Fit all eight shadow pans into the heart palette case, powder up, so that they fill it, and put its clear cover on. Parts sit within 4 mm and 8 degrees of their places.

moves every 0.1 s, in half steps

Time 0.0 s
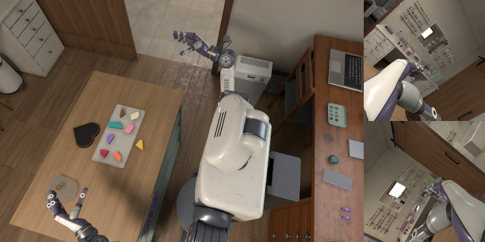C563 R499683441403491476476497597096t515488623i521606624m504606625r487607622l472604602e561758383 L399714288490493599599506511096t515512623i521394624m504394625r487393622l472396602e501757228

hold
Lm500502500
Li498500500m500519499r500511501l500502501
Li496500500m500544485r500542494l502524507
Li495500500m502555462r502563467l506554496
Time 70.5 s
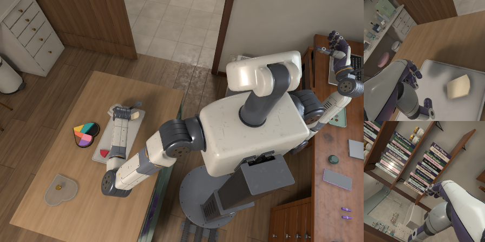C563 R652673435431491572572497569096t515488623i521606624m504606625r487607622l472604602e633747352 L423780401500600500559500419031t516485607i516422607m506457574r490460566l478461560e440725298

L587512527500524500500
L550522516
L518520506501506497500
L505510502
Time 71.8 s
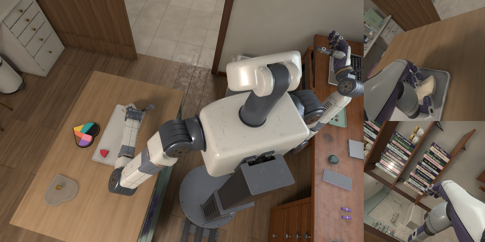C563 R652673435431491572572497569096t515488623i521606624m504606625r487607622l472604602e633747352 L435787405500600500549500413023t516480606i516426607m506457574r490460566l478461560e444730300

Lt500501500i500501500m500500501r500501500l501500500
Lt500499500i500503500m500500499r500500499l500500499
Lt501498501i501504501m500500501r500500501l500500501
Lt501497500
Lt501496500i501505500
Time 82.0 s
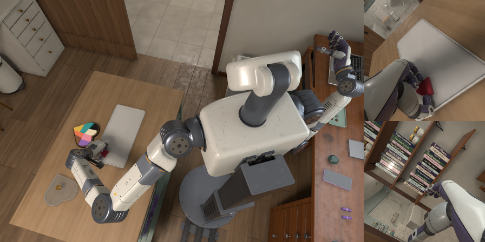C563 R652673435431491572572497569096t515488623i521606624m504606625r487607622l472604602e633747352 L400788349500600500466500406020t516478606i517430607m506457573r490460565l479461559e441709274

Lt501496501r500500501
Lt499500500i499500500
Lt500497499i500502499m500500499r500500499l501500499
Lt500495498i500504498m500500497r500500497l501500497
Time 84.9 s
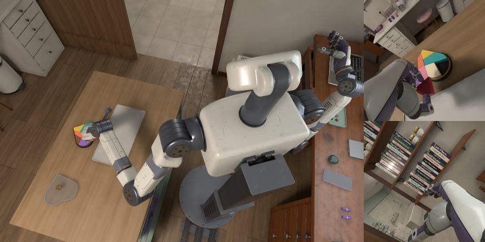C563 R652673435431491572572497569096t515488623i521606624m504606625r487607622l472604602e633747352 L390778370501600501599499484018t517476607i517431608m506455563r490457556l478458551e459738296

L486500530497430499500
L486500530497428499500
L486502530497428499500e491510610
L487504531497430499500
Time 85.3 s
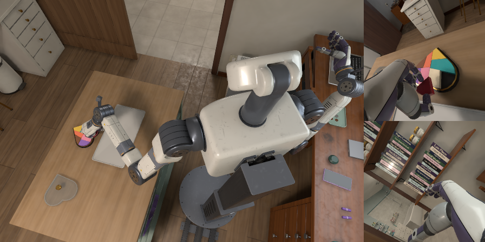C563 R652673435431491572572497569096t515488623i521606624m504606625r487607622l472604602e633747352 L387778375500600501596499527018t517476607i517431608m506455563r490457556l478458551e460743318

L486502530497430499500
L487500531499430498500
L487502531499430498500
L486504530497430499500
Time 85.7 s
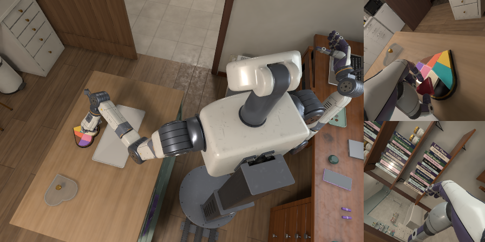C563 R652673435431491572572497569096t515488623i521606624m504606625r487607622l472604602e633747352 L384778382501600501567498574018t517476607i517431608m506455563r490457556l478458551e457740340

L488512524498442501500
L492522518498460501500
L497524508500476500500
L499516503
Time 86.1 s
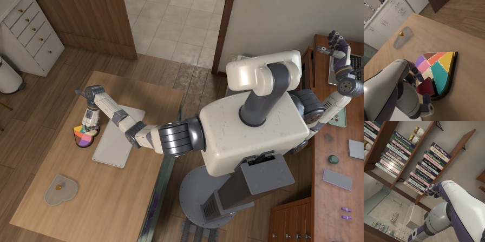C563 R652673435431491572572497569096t515488623i521606624m504606625r487607622l472604602e633747352 L382781386501600500542500591018t517476607i517431608m506455563r490457556l478458551e454733353

L500510500
hold
L500502500
hold
hold
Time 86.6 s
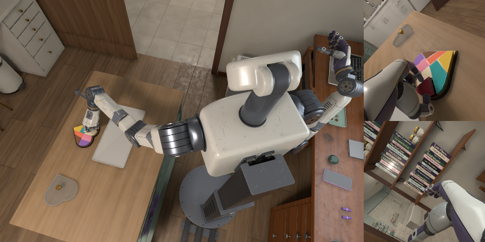C563 R652673435431491572572497569096t515488623i521606624m504606625r487607622l472604602e633747352 L382783386500600501539499592018t517476607i517431608m506455563r490457556l478458551e454733354

L500500500499498498500
L501502502497494497500
L499504503
L499506503
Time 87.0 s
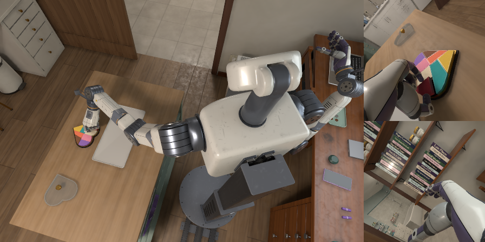C563 R652673435431491572572497569096t515488623i521606624m504606625r487607622l472604602e633747352 L382783386502600499537500593018t517476607i517431608m506455563r490457556l478458551e453731356

L498506501
L500508500
L500506500
L497504499
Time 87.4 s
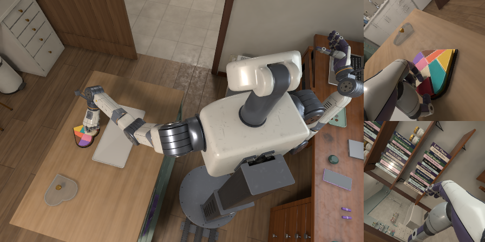C563 R652673435431491572572497569096t515488623i521606624m504606625r487607622l472604602e633747352 L382785386502600499537500593018t517476607i517431608m506455563r490457556l478458551e453731356

L497502499
L497504499
hold
L500502500
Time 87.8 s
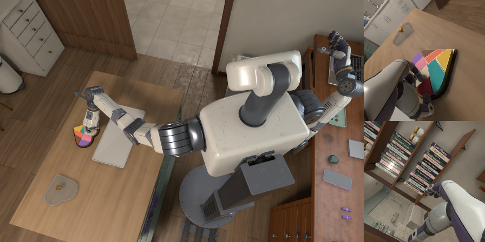C563 R652673435431491572572497569096t515488623i521606624m504606625r487607622l472604602e633747352 L381786386502600499537500593018t517476607i517431608m506455563r490457556l478458551e453731356

L500502500t500497499i501504498
Lt501500500i500501500
Lt500502500i500498500
Lt499505500i499495500
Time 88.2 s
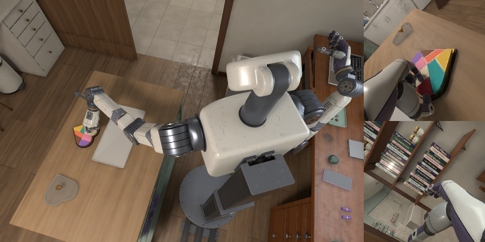C563 R652673435431491572572497569096t515488623i521606624m504606625r487607622l472604602e633747352 L381786386502600499537500593018t517476607i517431608m506455563r490457556l478458551e453731356

Lm500500501
Lt500502500m500501505r500501502l500501501
Lm500501506r500502506l501502505
Lm500500506r500502504l500502504
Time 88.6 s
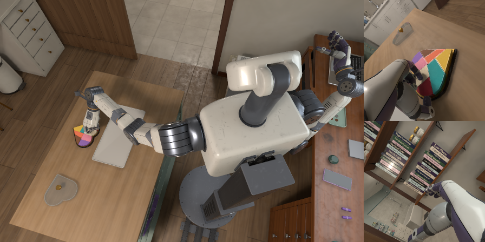C563 R652673435431491572572497569096t515488623i521606624m504606625r487607622l472604602e633747352 L381786386502600499537500593024t516481607i516426608m506456567r490458558l478459552e453731356

Lm500500506r500503504l501502504
Lm500501505r500501505l501501505
Lm500501504l501500504
Lr500499503
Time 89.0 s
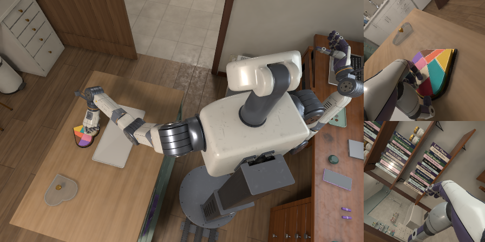C563 R652673435431491572572497569096t515488623i521606624m504606625r487607622l472604602e633747352 L381786386502600499537500593024t517480607i516426608m506457573r490460564l479461559e453731356

Lr500500502
L500498500r500500501
L500490500
L500480500
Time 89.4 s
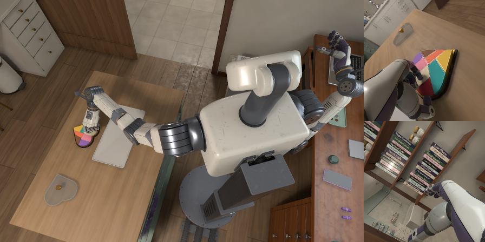C563 R652673435431491572572497569096t515488623i521606624m504606625r487607622l472604602e633747352 L381785386502600499537500593024t517480607i516426608m506457574r490460566l479461559e453731356

L500472500
L500470500
L500474500
L500482500
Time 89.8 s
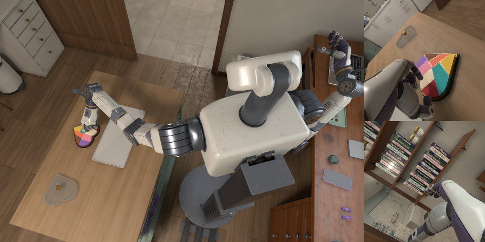C563 R652673435431491572572497569096t515488623i521606624m504606625r487607622l472604602e633747352 L382780386502600499537500593024t517480607i516426608m506457574r490460566l479461559e453731355

hold
hold
L500500500
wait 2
L496486486501502502500t500499499i501502499
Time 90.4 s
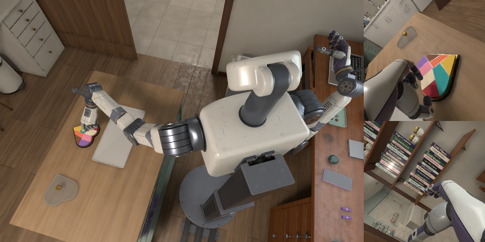C563 R652673435431491572572497569096t515488623i521606624m504606625r487607622l472604602e633747352 L381778386502600499537500593024t517480607i516426608m506457574r490460566l479461559e453731355

L490474465503504507500t500496499i501505498m500500498r500499498l500500499
L476478427506506515500t499499500i500502500m500499500r500499500l500500501
L467490395508508520500t500500501i500499501m500500501r500500501l500500501e509542392
L462498377509510522500m500500501
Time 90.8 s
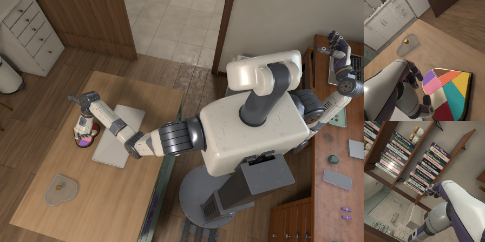C563 R652673436431491572572497569096t515488623i521606624m504606625r487607622l472604602e633747352 L377775373493600503541500591021t516479606i517429607m506456574r490459566l479461560e454737342

L461498375512512523500
L461500375513512525500
L461498375513512525500
L462500373512510523500
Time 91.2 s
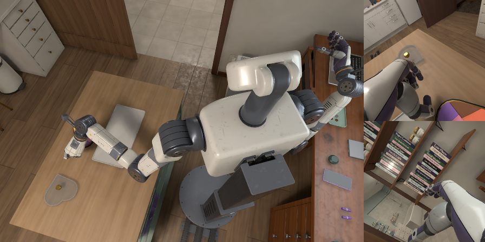C563 R652673435431491572572497569096t515488623i521606624m504606625r487607622l472604602e633747352 L367774345475596514549500587022t517479607i517427608m506456574r490460566l479461560e460743318

L461500373512510523500e534500395
L461502373514510524500e536494399
L461500373514512524500e537490407
L462502373514510522500e535486416
